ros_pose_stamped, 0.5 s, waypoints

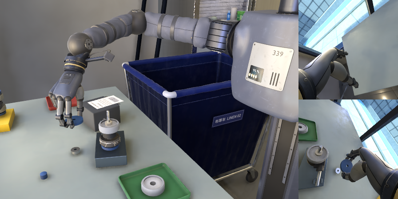R 604 -261 120, -1 0 -100, 74 67 0, 43, tips 15 16 124, 24 75 125, 6 75 125, -10 42 56, -22 42 51. L 466 362 229, 0 0 -100, -100 0 0, 96, tips 15 12 123, 21 -106 124, 4 -106 125, -13 -107 122, -28 -104 102. Base. Camera 764 430 465, -48 -79 -39, -85 52 -1
right_pose: {position: {x: 0.6036, y: -0.2615, z: 0.1195}, orientation: {x: -0.405, y: -0.914, z: 0.001, w: 0.003}}
right_gripper: {position: 0.0434}
right_thumb: {thumb_x: 0.0151, thumb_y: 0.0163, thumb_z: 0.1243}
right_index: {index_x: 0.0239, index_y: 0.0746, index_z: 0.1254}
right_middle: {middle_x: 0.0061, middle_y: 0.0748, middle_z: 0.1253}
right_ring: {ring_x: -0.0100, ring_y: 0.0419, ring_z: 0.0560}
right_little: {little_x: -0.0220, little_y: 0.0416, little_z: 0.0508}
left_pose: {position: {x: 0.4661, y: 0.3624, z: 0.2291}, orientation: {x: -0.707, y: 0.707, z: 0.000, w: 0.000}}
left_gripper: {position: 0.0960}
left_thumb: {thumb_x: 0.0150, thumb_y: 0.0120, thumb_z: 0.1231}
left_index: {index_x: 0.0211, index_y: -0.1057, index_z: 0.1242}
left_middle: {middle_x: 0.0040, middle_y: -0.1062, middle_z: 0.1253}
left_ring: {ring_x: -0.0126, ring_y: -0.1069, ring_z: 0.1215}
left_little: {little_x: -0.0282, little_y: -0.1044, little_z: 0.1022}
base: {forward: 0.0000, left: 0.0000, turn_left: 0.000}

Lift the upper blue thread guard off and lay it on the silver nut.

right_pose: {position: {x: 0.6102, y: -0.2672, z: 0.0831}, orientation: {x: -0.377, y: -0.926, z: 0.001, w: -0.001}}
right_gripper: {position: 0.0284}
right_thumb: {thumb_x: 0.0161, thumb_y: 0.0283, thumb_z: 0.1232}
right_index: {index_x: 0.0228, index_y: 0.0683, index_z: 0.1251}
right_middle: {middle_x: 0.0060, middle_y: 0.0686, middle_z: 0.1242}
right_ring: {ring_x: -0.0104, ring_y: 0.0414, ring_z: 0.0567}
right_little: {little_x: -0.0217, little_y: 0.0416, little_z: 0.0506}
left_pose: {position: {x: 0.4662, y: 0.3625, z: 0.2290}, orientation: {x: -0.707, y: 0.707, z: 0.000, w: 0.000}}
